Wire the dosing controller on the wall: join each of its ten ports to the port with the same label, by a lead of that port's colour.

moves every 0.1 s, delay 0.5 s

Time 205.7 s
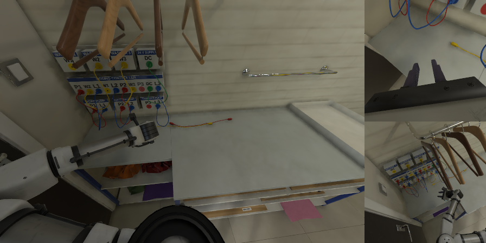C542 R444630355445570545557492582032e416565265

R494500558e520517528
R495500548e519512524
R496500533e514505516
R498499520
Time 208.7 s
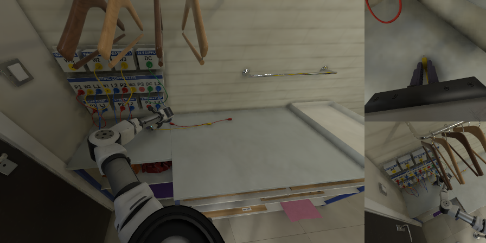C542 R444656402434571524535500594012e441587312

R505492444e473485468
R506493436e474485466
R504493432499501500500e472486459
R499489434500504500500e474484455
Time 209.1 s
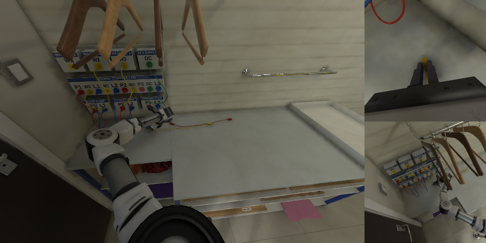C542 R444653400434571524535500594012e439586311

R487480442500509500500e474475443
R476467454499514500500e476466430
R465458471499518500500e482462421
R459453485500521500500e491461417
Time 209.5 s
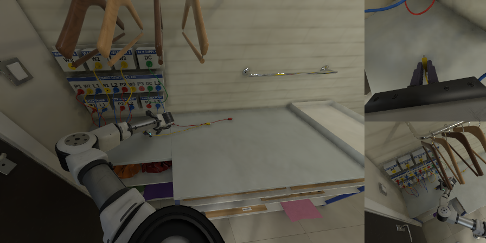C542 R446649379434571525535500594012e429579298

R456451493500522500500e497473418
R456451495500522500500e500492422
R455451496501522500500
R455450497501522500500
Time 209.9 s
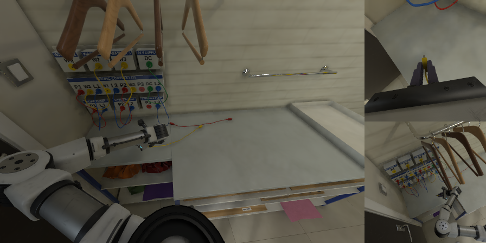C542 R442641355437571533547500588012e418570275

R455450501500522500500
R457452509500522501500
R463460527501522501500
R470470544501521500500e489513534
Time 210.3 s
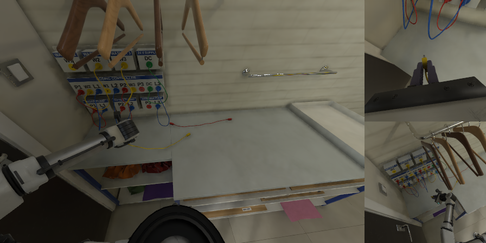C542 R424621351450571550571500570012e416559241

R481484559500520500500e487516554
R490494565500518501500e490518564
R495500568500513501500e496516569
R496501568501508501500e503511568
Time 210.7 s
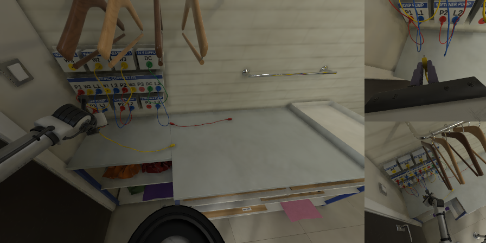C542 R405600352469571563589500545012e419556224

R496501562
R496501553
R497502538
R499502524
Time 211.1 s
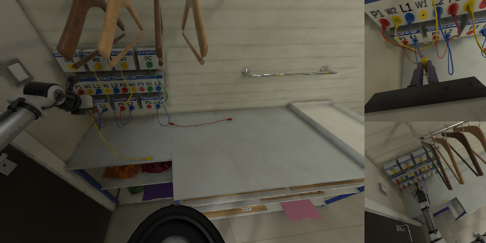C542 R397592370487571569598499520012e415563244

R500501511
hold
R500500500
hold
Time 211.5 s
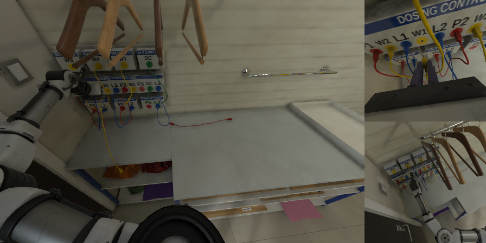C542 R394592399494571571600499510012e417567271

hold
hold
hold
R500499505499500500500
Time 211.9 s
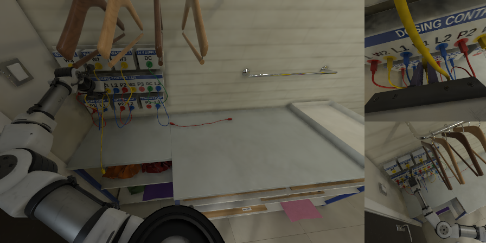C542 R394592406493570571599500510012e420568278

R500498510
R500499512e507495513
R500501511e506497511
R499501509
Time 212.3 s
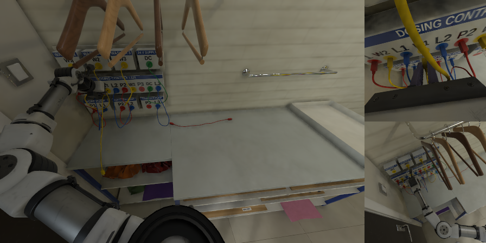C542 R394592406493571571599500510012e420568278

R499500511
R498500512
R498501514
hold
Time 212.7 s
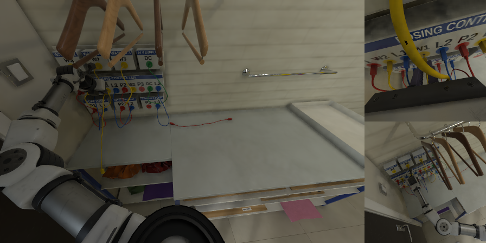C542 R394592409493571570599500510012e421567282

hold
R499500506
R500500501
R500500501
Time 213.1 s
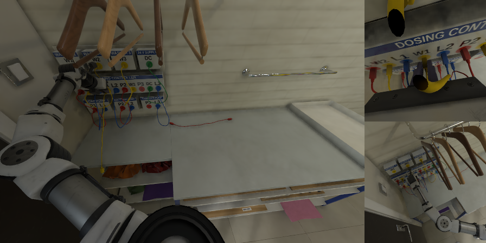C542 R394592411494572569600499510012e423567286

R500500501
hold
hold
hold
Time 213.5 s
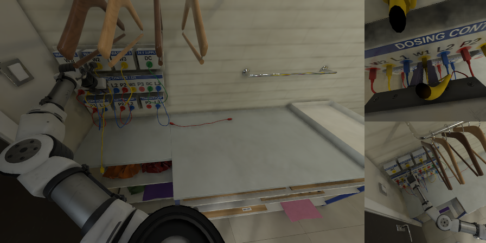C542 R393592411494573568600499510012e424567287

R500500500500500500500
hold
hold
hold
R500500500500500500526
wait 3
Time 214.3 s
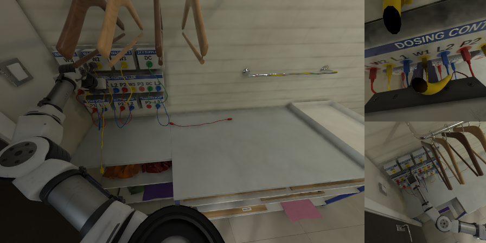C542 R394592411493572569599500510012e423567285

hold
hold
R500499498
R501495494501500500500
R501490484
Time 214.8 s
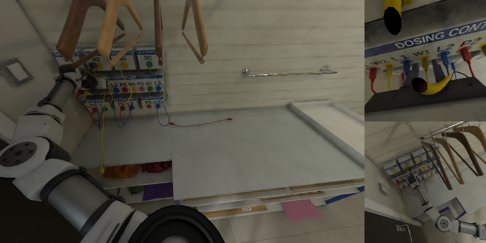C542 R394592411493572569599500510038e423567285

R503489468
R504491454499498500500e485489452
R504495444496491500500e489480445
R503499443494484499500e497470447
R502504450491477498500e502473465
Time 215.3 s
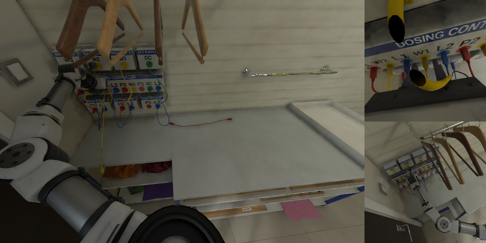C542 R394591410493571570599500510038e422567283

R500508458489473496500e504481482
R499510465489471495500e502493495
R498511467490470495500e500500501
R499512469491469494500e499505506
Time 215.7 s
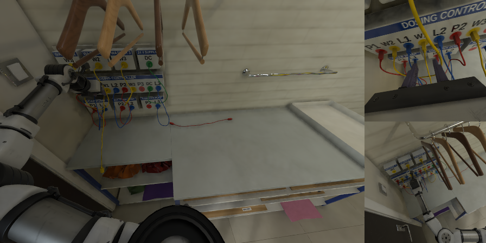C542 R395587393489572568599500516038e417562265

R499514470491470493500
R500516471492470491500
R500516471493470491500
R500518472494470491500e502496505
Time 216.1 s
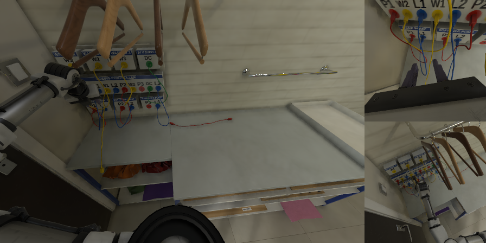C542 R395590374470581550587501550038e418554255

R500518473495470490500
R502519475496470489500
R502520476497470489500
R502521477498470489500e497508497
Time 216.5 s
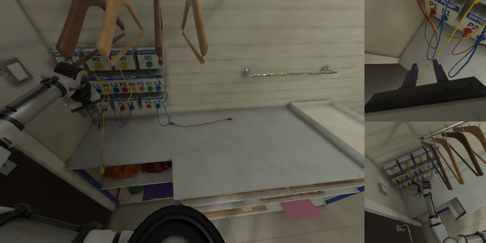C542 R395595361462589525558501582038e418555256

R502521478500471489500e496509493
R501521479501471489500e495511490
R501522480502470489500e496508486
R502522481503470490500e496509484
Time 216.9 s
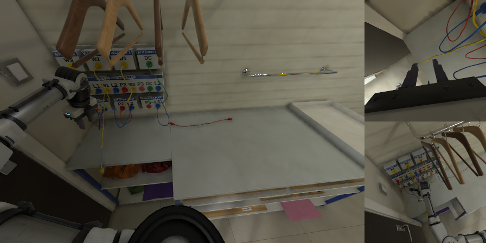C542 R395603350469595504518502598038e418555257

R502521482504471490500e496512478
R501521483506471491500e496515474
R500521483507470491500e496517471
R500521483507470492500e498517467
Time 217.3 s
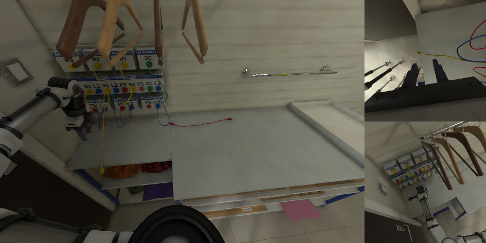C542 R396612341486599493475503597038e416559255

R500520483508471493500e500515464
R500522483509471494500
R498526482509471495500
R497534478509473496500
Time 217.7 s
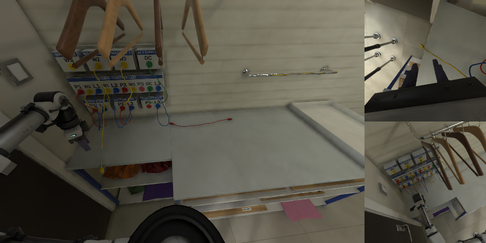C542 R396621333502600497437504578038e415564246

R496540477508478497500e508525461
R496544483505487498500e506522475
R497541491502495500500
R498529501
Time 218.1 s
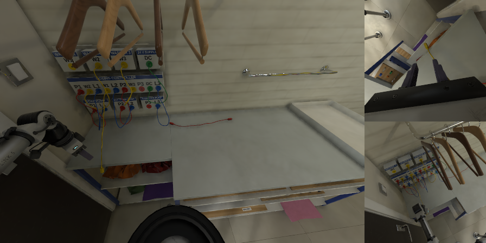C542 R396630326511599511411505545038e414571232

R498515506500500500500
R499506506
hold
hold
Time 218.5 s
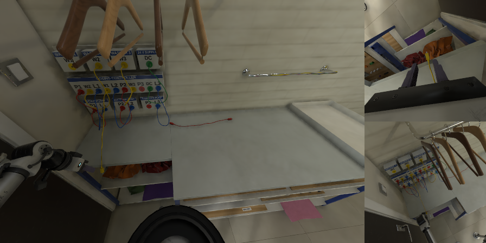C542 R395646318510596525401506516038e417581217

hold
hold
hold
R500499500
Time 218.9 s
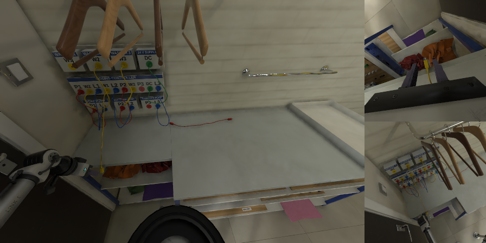C542 R394654319509596526401506515038e417585218

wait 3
R501504503499500499500
R501509507497501499500
R502516511495502497500
R503519513493502496500
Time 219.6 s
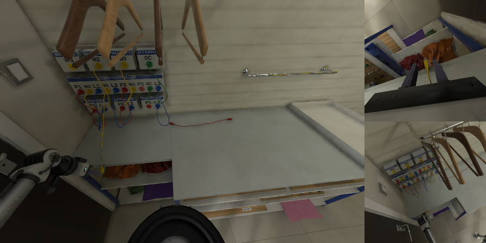C542 R394654319509596526401505515038e416585218

R503518515495502497500
R503514514
R502509511
R502505507
R500502503
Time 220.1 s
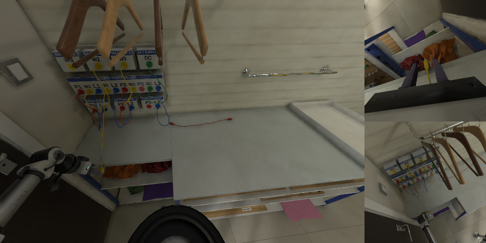C542 R395657321512597522402508516038e415587223

hold
hold
hold
R500500500500500500462
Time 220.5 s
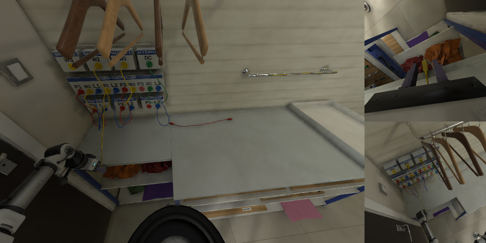C542 R396664327515597517402512517038e413590231

hold
hold
hold
hold
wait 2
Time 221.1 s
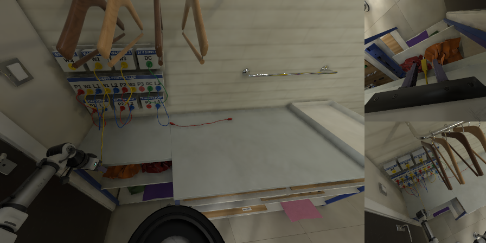C542 R396664328514597517402512517038e413590232

hold
R500496500
R500490500e500492499
R500479502e499486502
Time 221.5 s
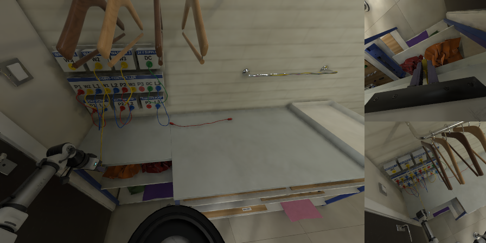C542 R396664328515597517402512517012e413590232

R500466504e499480502
R500463504497506501500
R500468502492515503500
R499479501489522505500
R499485500488525506500
R498488499488526507500
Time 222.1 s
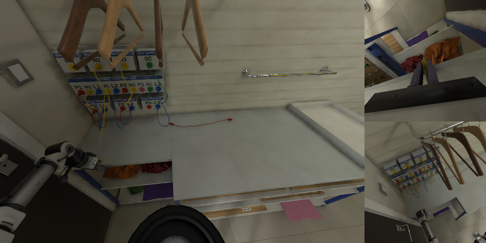C542 R396661328514597517402511517012e413588232

R497488499488527509500e502480525
R496488499489527510500e504477520
R496488500490526511500
R496488501492526512500
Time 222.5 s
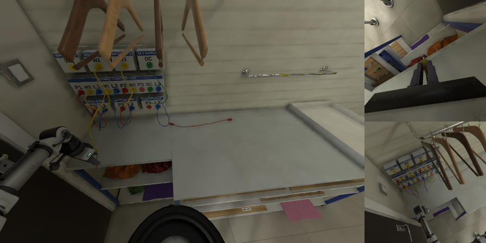C542 R396648329513599506406510534012e413579239

R496488501493526512500
R495488502494526513500
R495487503494525513500e505480501
R496488504496525514500e505480498
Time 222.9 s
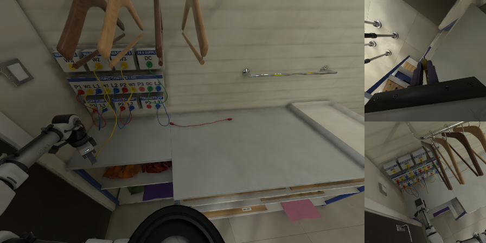C542 R395642329499599486425508566012e413570248

R496487505498526514500e504484492
R496487505499526514500e500497484
R496487505500526514500e500499481
R496487507502526515500e501498478
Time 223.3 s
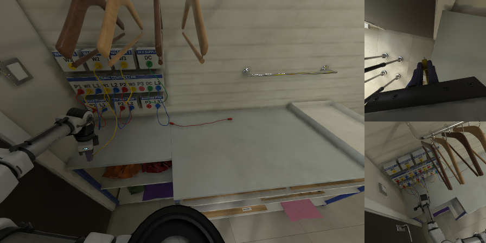C542 R393636329475595481454505588012e415563251

R497486507503526515500e499506472
R498485507504524513500e499509469
R498485507505521511500e502502472
R499485507504517509500
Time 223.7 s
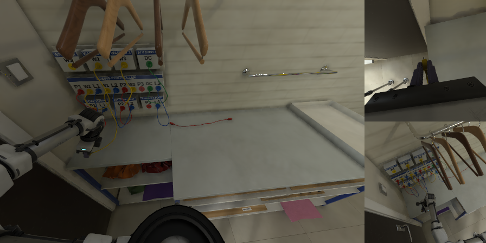C542 R391631331451587491488504599012e416558248

R500487505502510505500
R499491503501505502500
hold
hold
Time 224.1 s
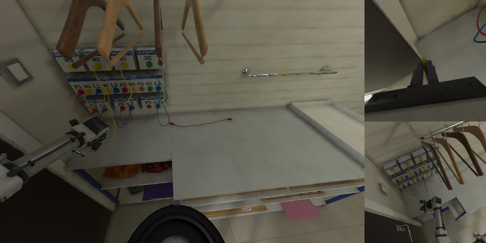C542 R390625334435575515525501597012e416560237

hold
R498494502
R494485504
R489471507499502501500e500501499
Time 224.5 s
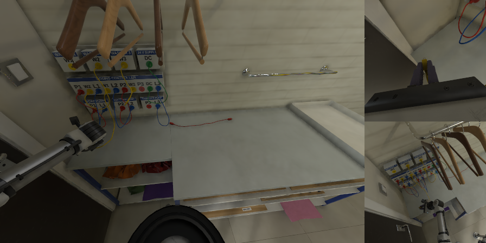C542 R389620336433568529541501591012e417558231

R483460510496506503500e500500499
R479451512491513506500e500500500
R478446514486520509500e503491502
R478446516484524512500e502493504
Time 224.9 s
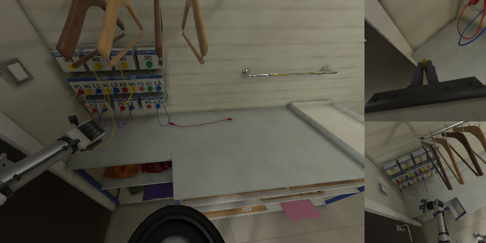C542 R389618337433568530541500591012e417558231

R479447519485525514500e501493508
R480450523486524515500e498500512
R481452528487524517500e499497517
R483456536489525518500e499496522
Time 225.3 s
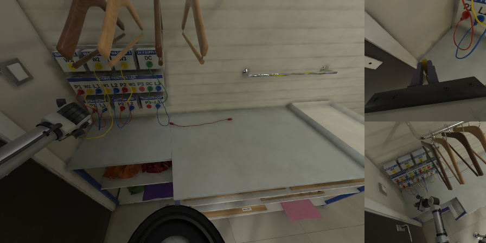C542 R382601341433567532552511584012e418557231

R486459543490525519500e497504527
R489467550492525520500
R492476555494524520500
R494480561496521518500e501504542
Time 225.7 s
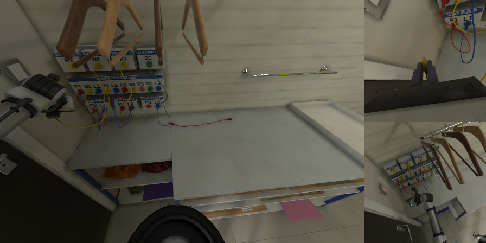C542 R373579350434563542573539556012e418555235

R495483565498516514500e506501550
R495489562500509508500e510501555
R496494553e513502554
R497498538500501501500
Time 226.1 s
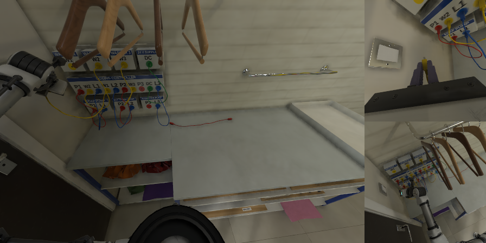C542 R367563368436552557573565522012e417555246

R498499524500500501500
R498500511
hold
hold
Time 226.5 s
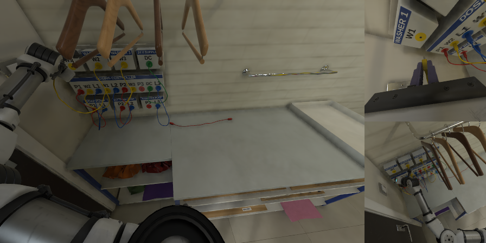C542 R365557394441544568565576507012e419556266

hold
R501499506501501500500
R502499511503503500500
R501500513
